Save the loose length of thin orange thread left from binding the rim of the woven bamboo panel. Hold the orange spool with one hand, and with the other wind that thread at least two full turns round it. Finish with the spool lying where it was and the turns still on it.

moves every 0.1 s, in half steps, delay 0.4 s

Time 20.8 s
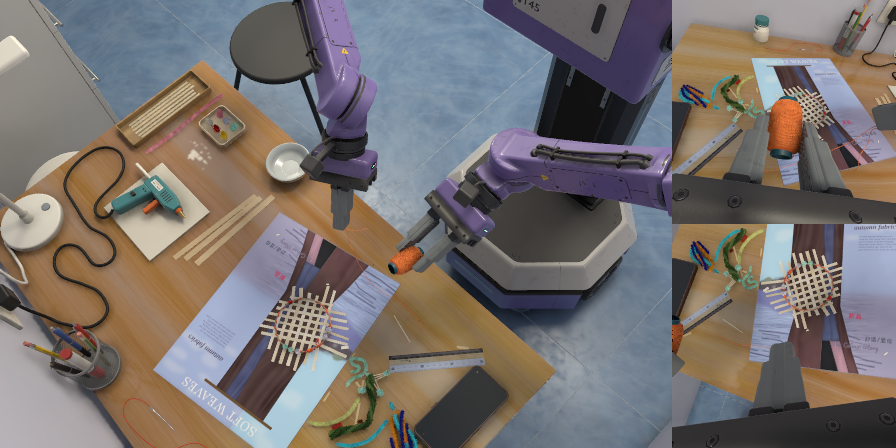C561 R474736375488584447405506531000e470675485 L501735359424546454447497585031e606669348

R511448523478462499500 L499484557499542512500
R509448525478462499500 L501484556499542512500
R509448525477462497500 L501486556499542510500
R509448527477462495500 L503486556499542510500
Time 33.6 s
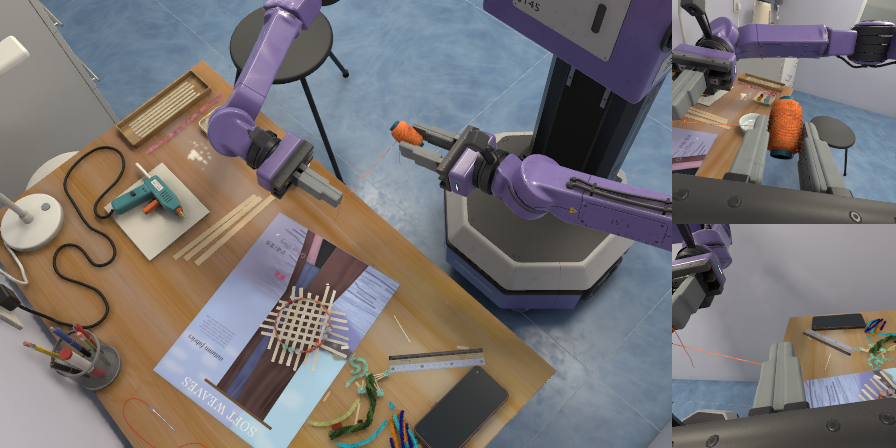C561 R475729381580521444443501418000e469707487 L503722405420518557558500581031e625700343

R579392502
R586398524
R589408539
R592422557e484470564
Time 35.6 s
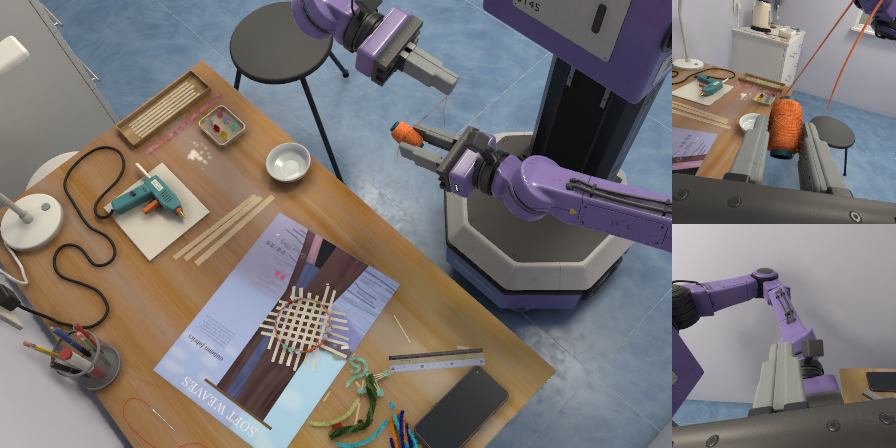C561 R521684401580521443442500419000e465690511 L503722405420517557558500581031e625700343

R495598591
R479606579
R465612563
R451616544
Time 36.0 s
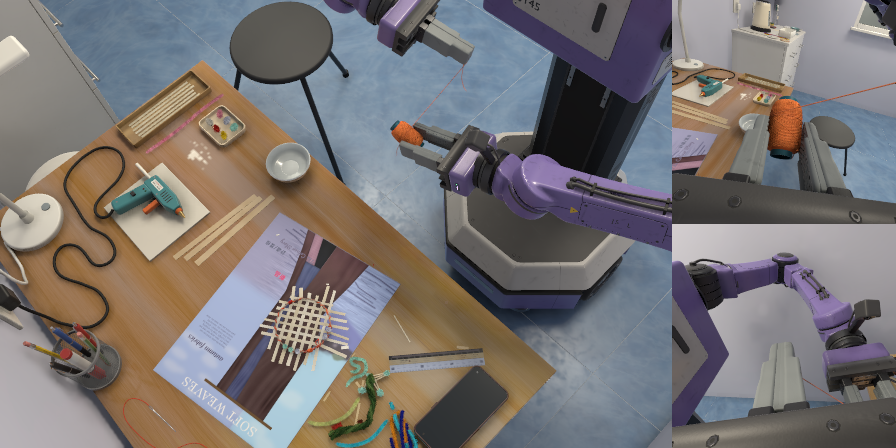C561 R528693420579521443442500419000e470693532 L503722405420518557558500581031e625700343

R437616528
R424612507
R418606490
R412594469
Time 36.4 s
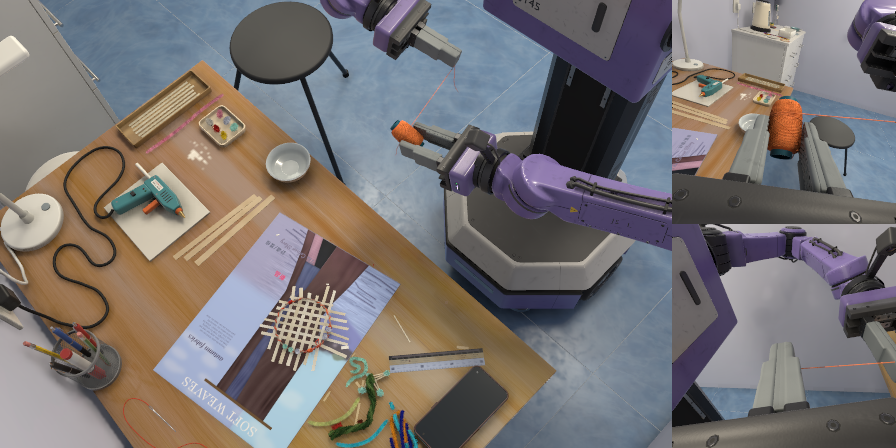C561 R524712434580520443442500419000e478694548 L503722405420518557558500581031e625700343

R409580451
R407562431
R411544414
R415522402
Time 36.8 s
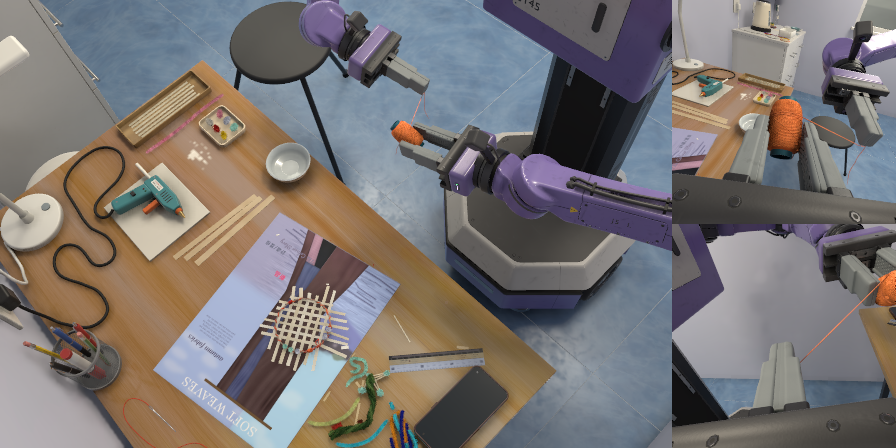C561 R511731435580520444442500418000e478697547 L503722405420518557558500581031e625700343

R424500390
R436476385500502502500
R449454383
R468432389
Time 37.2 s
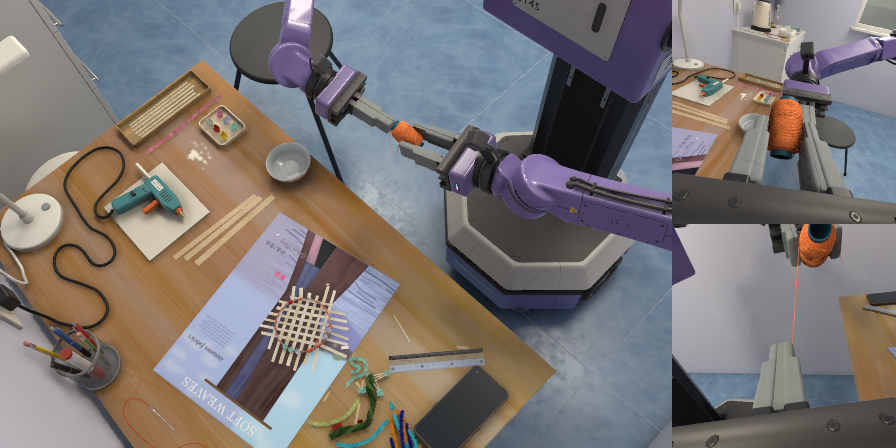C561 R495741423580520444443500418000e471704533 L503722405420518557558500581031e625700343

R488414399
R510400414
R528390432
R547388456
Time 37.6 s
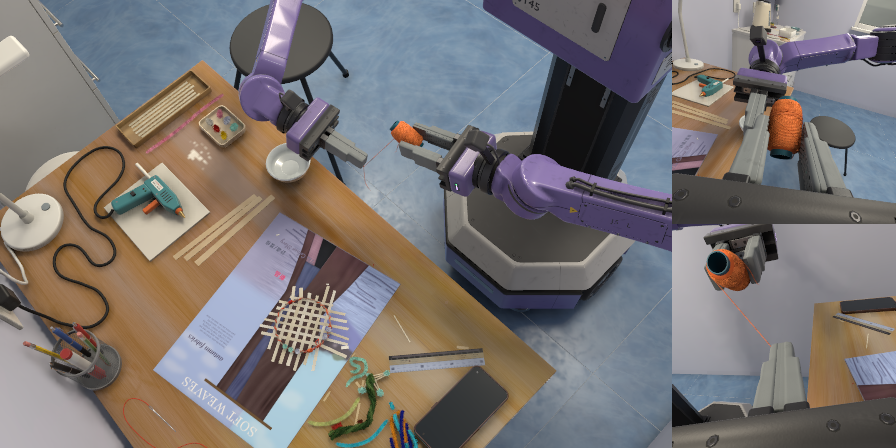C561 R484737403581521444443500418000e467707513 L503722405420518557558500581031e625700343

R560392479
R569404506
R574416527
R574436547
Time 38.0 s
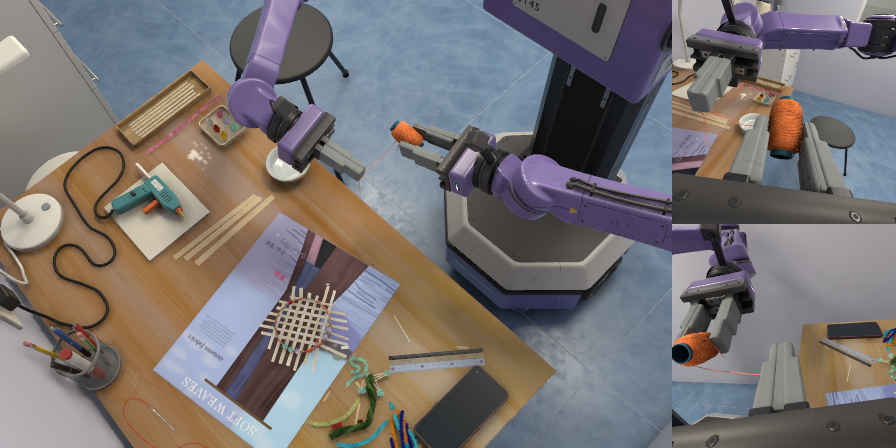C561 R485721389580521444443500418000e466703500 L503722405420518557558500581031e625700343

R572456562
R565478571
R556496578
R544516579
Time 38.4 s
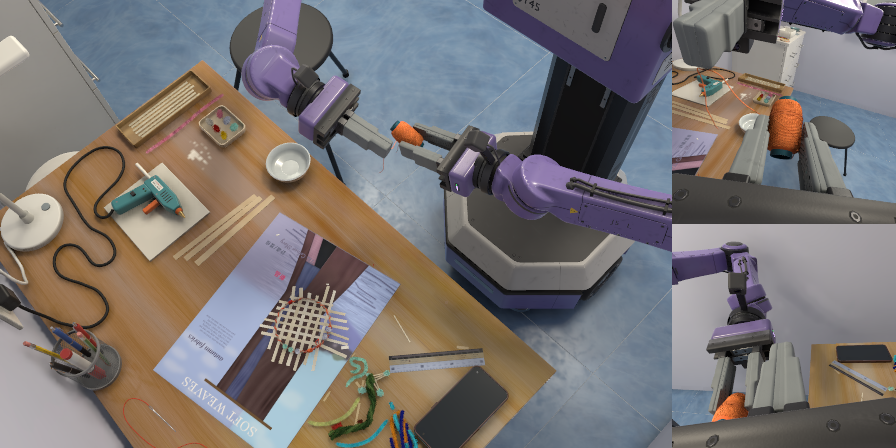C561 R497704390580521444442500418000e465697503 L503722405420517557558500581031e625700343

R532530577
R516544569
R503554558
R489560546
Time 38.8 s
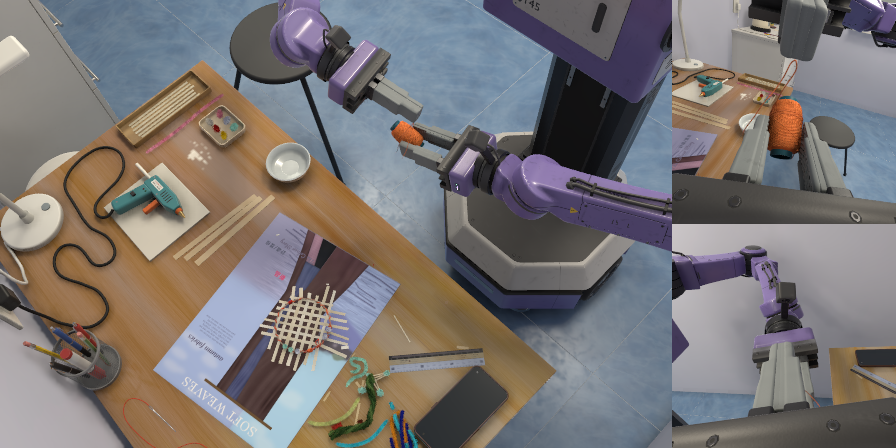C561 R508701402579521443442500419000e466695515 L503722405420517557558500581031e625700343

R482560532
R472556518
R468550506500498500515
R478534501
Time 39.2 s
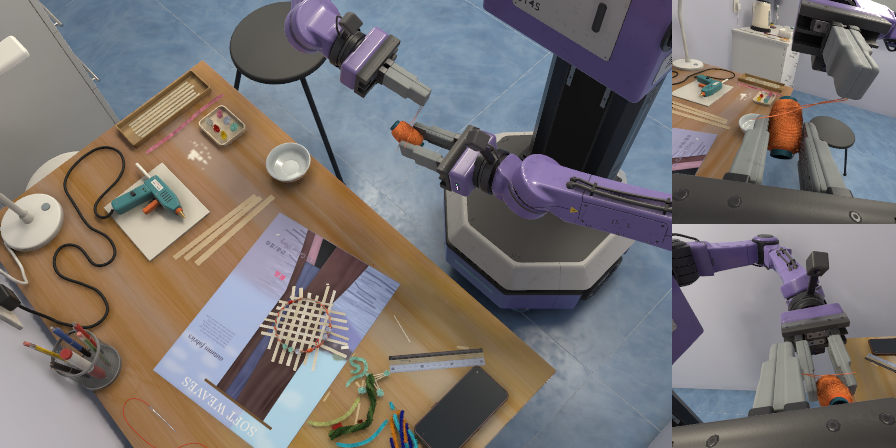C561 R511708414580521443442500419000e468696528 L503722405420518557558500581031e625700343

R490518499
hold
R500500502500500500504
R499502510
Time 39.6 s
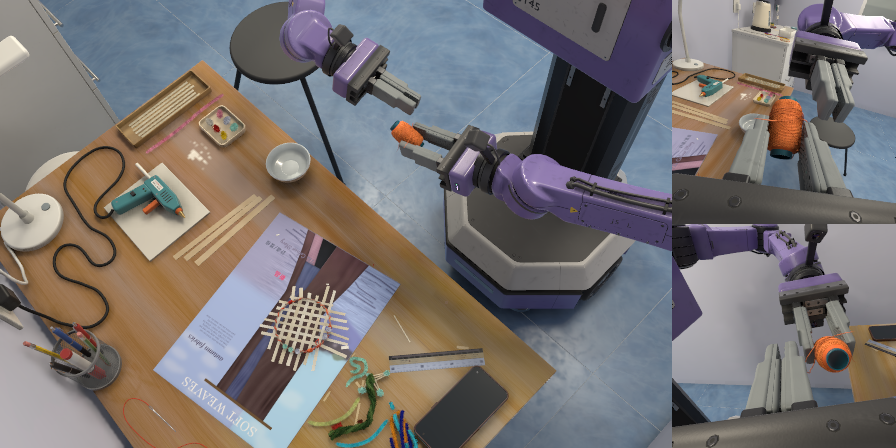C561 R507718417580521444442500418015e470699531 L503722405420518557558500581031e625700343

R494502521500502500505
R484492536
R475482545
R478482535
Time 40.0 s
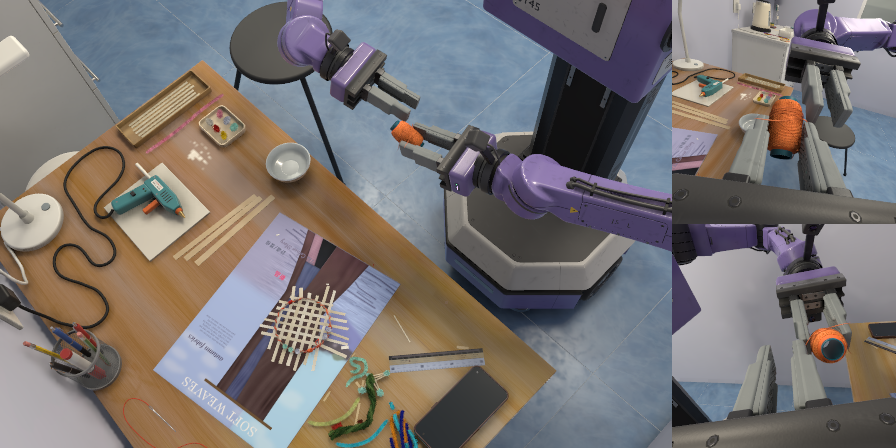C561 R506719417580521444443500418019e470699531 L503722405420518557558500581031e625700343

R488490518
hold
hold
hold
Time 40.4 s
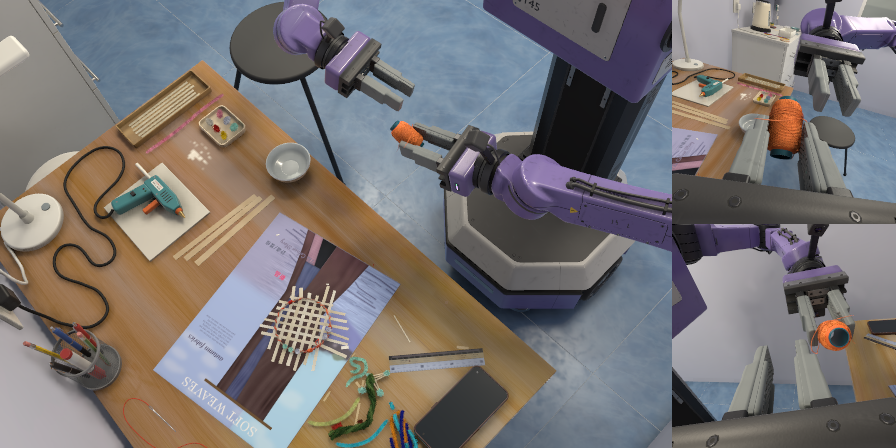C561 R503718423580521443442500419024e472698536 L503722405420518557558500581031e625700343

R480496517500498500506 L499504488500490500500
R458494535500500500518 L497508472500480500500
R432490555 L494512454500468500500
R421488564500500500505 L495514444500462500500
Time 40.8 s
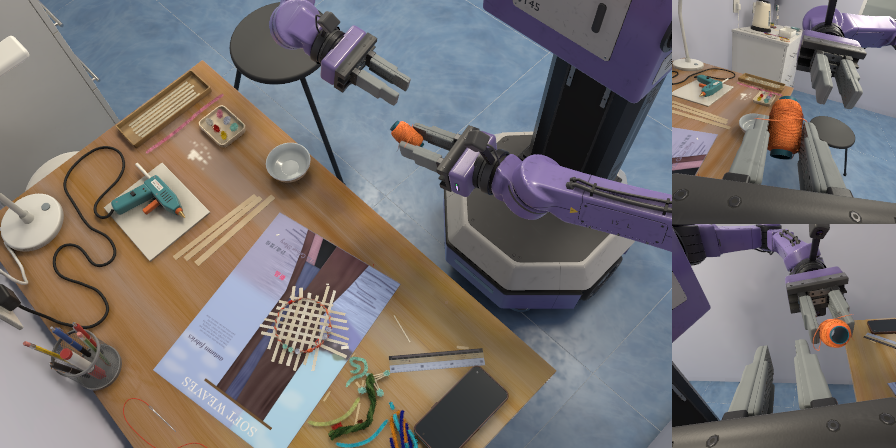C561 R502717424580521443442500419024e472697538 L503722405420518557558500581031e625700343

R425488562 L494518438500458498500
R441492547 L494518434500456498500e508468497
R465494528 L496520432500454498500
L496518432500454500500
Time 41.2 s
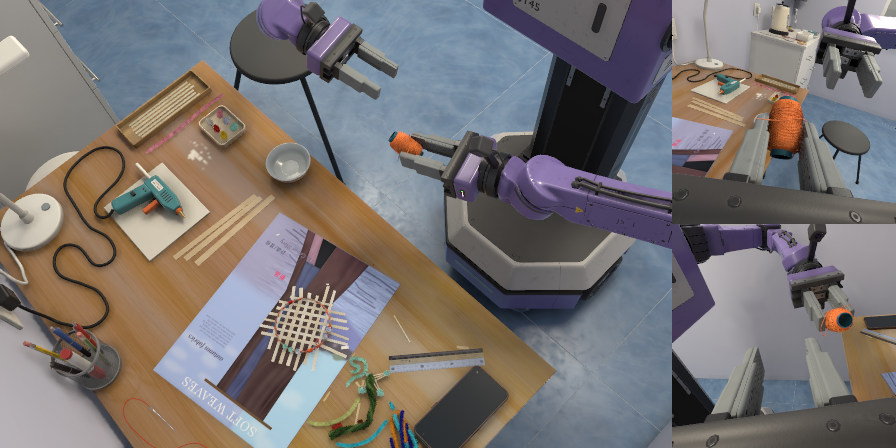C561 R494716430580521443442500419047e474696541 L503723400413517547547500588031e626699343

L498518434500454498500
L498518434500456498500
L498520432500456498500
L498520432500456498500
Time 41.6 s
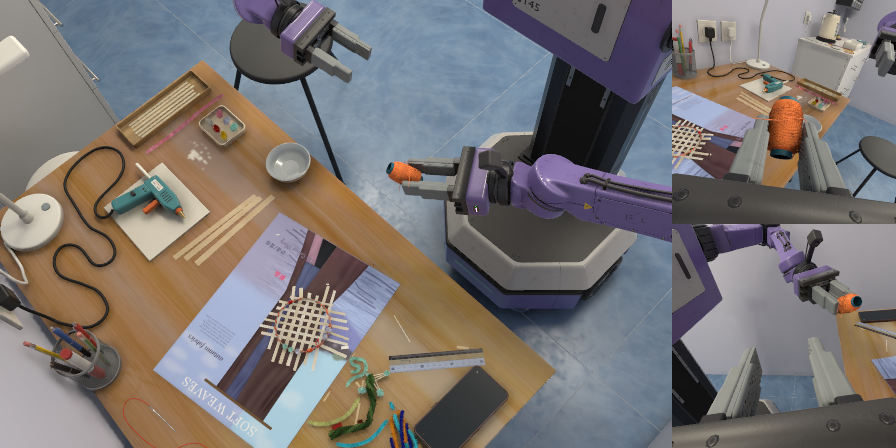C561 R485714438580521443442500419047e476695545 L502727388404518522523499597031e628694343

L498522432500454498500
L500524432500454498500
L500526434501454496500
L500528432501454496500
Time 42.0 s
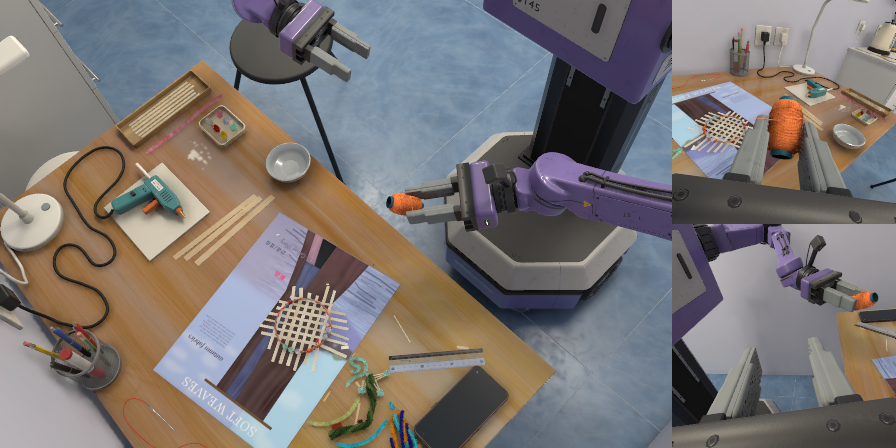C561 R485714438580521443442500418047e476695545 L501730376402519496496499600031e627693343

L500530432503454496500
L499534430503456496500
L499536430505456493500
L499538430505456493500
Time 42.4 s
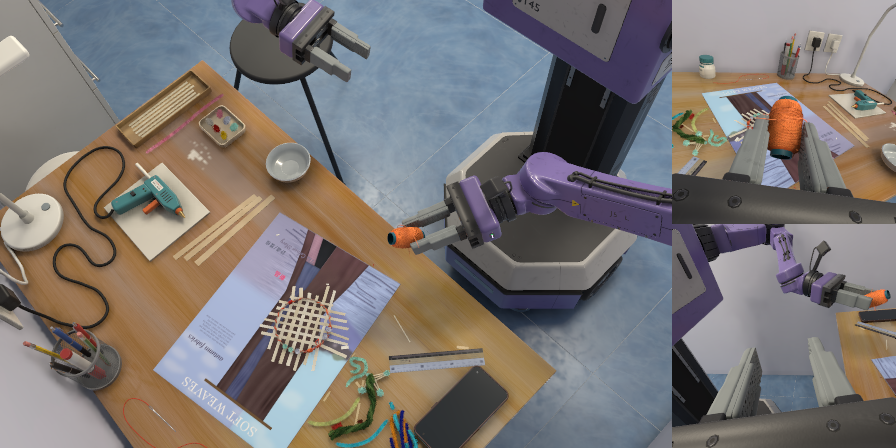C561 R485714438580521443442500418047e476695545 L501734364407520470469499595031e622694343

L498542432507456493500
L497546430509456493500
L497548430509456491500
L497550430511458491500
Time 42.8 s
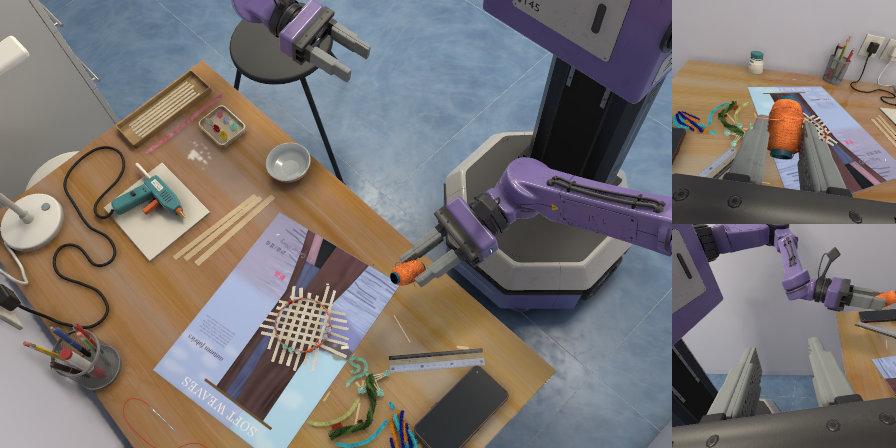C561 R485714438580521443442500418047e476695545 L501740352419524447445498584031e615696343

L500550432511458491500
L500550432511458491500
L500552434513458490500
L498556436515460490500
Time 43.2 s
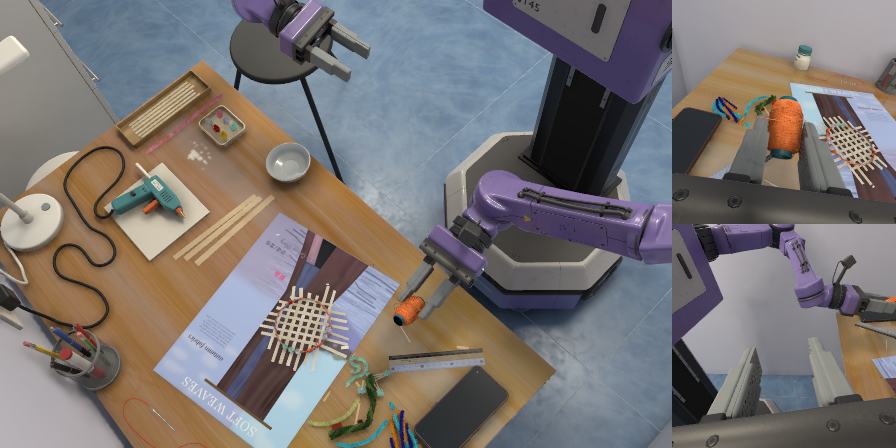C561 R485714438580521443442500418047e476695545 L500748339436530429425498566031e606698344

L497560444521466487500
L497564456529472486500
L496562468535480488500
L498560480537486489500
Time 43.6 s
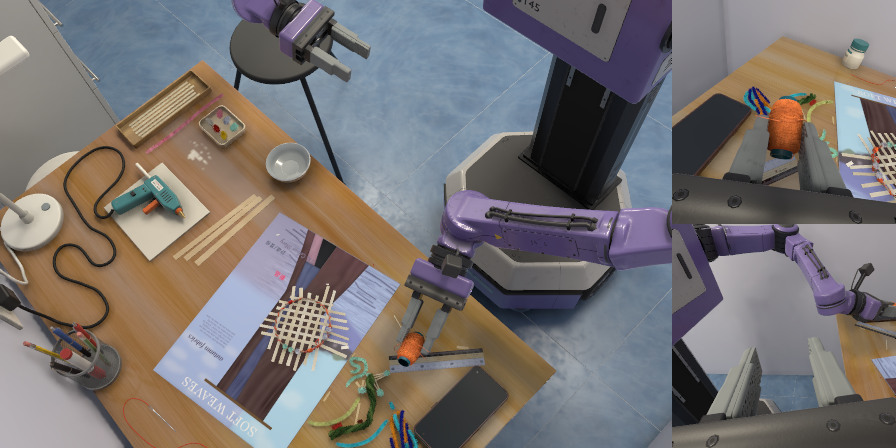C561 R485714438580521443442500418047e476695545 L500757327458539418411499545031e597701347

L497552490529494492500
L499540494517498494500
L500524498
L500510500502500500500
